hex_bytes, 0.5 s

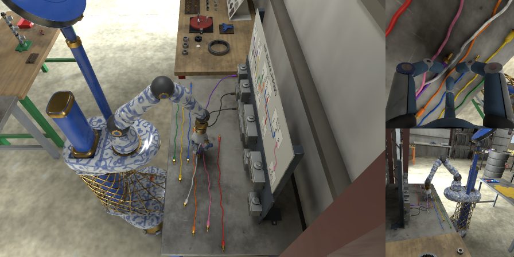R -9 1271 769, -11 96 -25, -98 -15 -11, 27, tips 0 -22 133, 18 10 133, -18 11 133. Base. Camera 1305, -2 81 59, 100 3 0

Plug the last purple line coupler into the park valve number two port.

8C08527237F7809804D04800800800800800800800800800800800800
